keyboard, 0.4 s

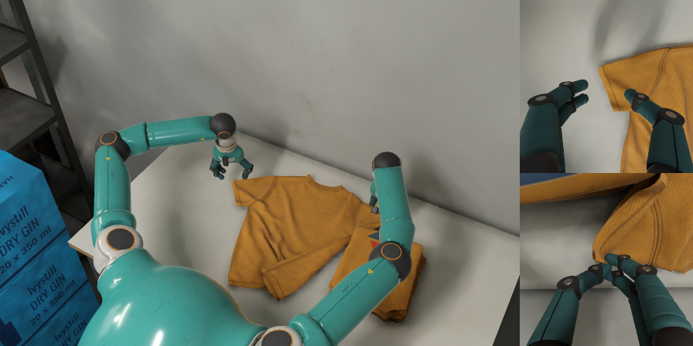R 302 1274 1142, 13 97 22, -87 0 49, 0, tips 0 -1 144, 12 5 147, -12 -3 145. L -141 1249 1285, 3 98 20, 98 1 -21, 52, tips 0 35 145, 12 -34 146, -12 -34 146. Camera 1327, -3 70 72, 100 5 0

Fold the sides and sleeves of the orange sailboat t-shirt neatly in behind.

R> d1 f2 L> d1 f1 w1
